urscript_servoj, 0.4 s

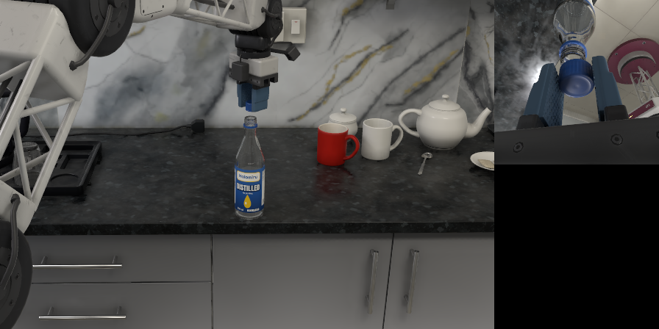R joints 24 25 13 68 0 74 -155, 937 -406 268, 0 0 -100, -75 -66 0, 30. Camera -432 -342 723, 92 -4 -40, -3 -100 1
servoj([0.4172, 0.4343, 0.2336, 1.1873, 0.0019, 1.2856, -2.7130])
rq_move(173)

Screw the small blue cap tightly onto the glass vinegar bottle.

servoj([0.4130, 0.4347, 0.2440, 1.1974, 0.0021, 1.2648, -2.7091])
rq_move(255)
